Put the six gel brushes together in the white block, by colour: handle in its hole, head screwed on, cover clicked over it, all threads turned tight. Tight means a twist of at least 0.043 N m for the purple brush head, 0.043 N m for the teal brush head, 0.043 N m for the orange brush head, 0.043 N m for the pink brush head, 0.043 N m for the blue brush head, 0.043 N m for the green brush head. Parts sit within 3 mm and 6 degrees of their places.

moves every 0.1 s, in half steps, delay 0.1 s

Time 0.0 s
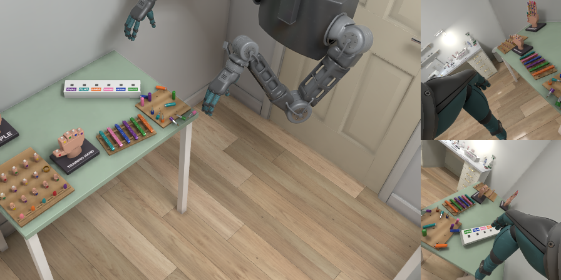C550 R453831664500600500432500427096t515488623i521606624m504606625r487607622e515825748 L525832573500600500569500572096t515512623i521394624m504394625r487393622e603851588

hold
R500496500 L500496500
R500486500e500486500 L500486500e500486500
R500472500e500470500 L500472500e502470501
R500458500e500458500 L500458500e500458500
R500450500e496454498 L500450500e494454499
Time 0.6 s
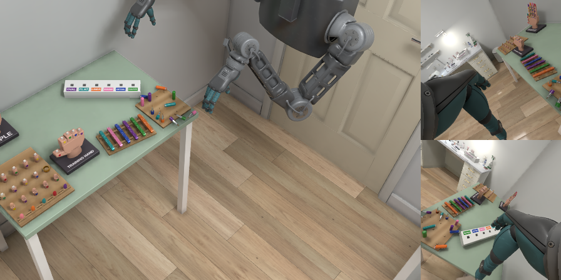C550 R453827664500600500432500427096t515488623i521606624m504606625r487607622e514822748 L525828573500600500569500572096t515512623i521394624m504394625r487393622e603848588

R500448500e495454498 L500448500e494452499
R498450499e496454498 L498450499e496454498
R500454500e500456500 L500454500e498456499
R500458500e500456500 L500458500e500458500
R500460500e502458501 L500460500e502458501
